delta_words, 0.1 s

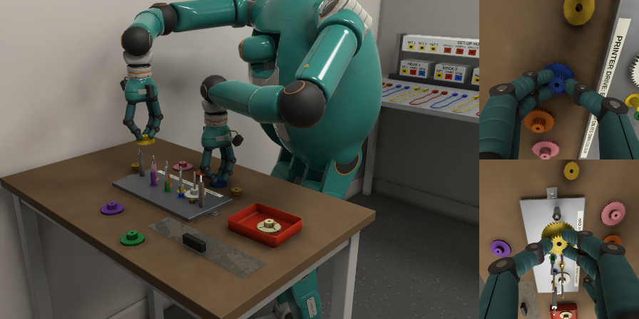R -248 369 1179, 1 100 1, 67 -1 74, 11, tips 0 -16 146, 12 11 147, -12 11 146. L -59 483 1154, 1 100 0, -67 0 -74, 11, tips 0 14 145, 12 -15 147, -12 -14 146. Base. Camera 506, 0 35 94, 100 0 0

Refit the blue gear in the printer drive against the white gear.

R right 0 close 11t500507498i500494498m500495498 L up 5 close 11t500492497i500506498m500505498 B500500500
